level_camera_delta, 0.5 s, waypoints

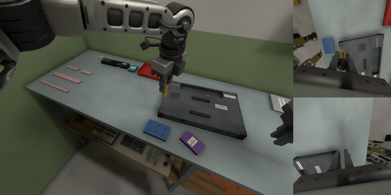R 393 346 161, 0 100 1, -28 1 -96, 13. L 66 289 326, -2 100 1, 68 0 73, 21. Base. Camera 1309, 0 72 69, 100 0 0

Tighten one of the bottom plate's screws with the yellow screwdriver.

R500500501499501500500 L500498500499502500479 B500500500
